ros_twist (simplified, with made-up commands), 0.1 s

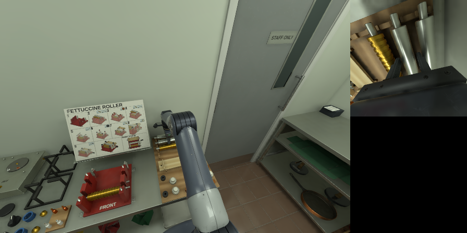R 680 16 44, 0 0 -100, 100 1 0, 44. Base. Camera 27 132 749, 78 -20 -59, -25 -97 0

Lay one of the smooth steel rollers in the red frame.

twist: {linear: {x: 0.000, y: -0.006, z: -0.013}, angular: {x: 0.00, y: 0.00, z: 0.00}}
gripper: {position: 0.026}
cmd_vel: {linear: {x: 0.000, y: 0.000}, angular: {z: 0.00}}
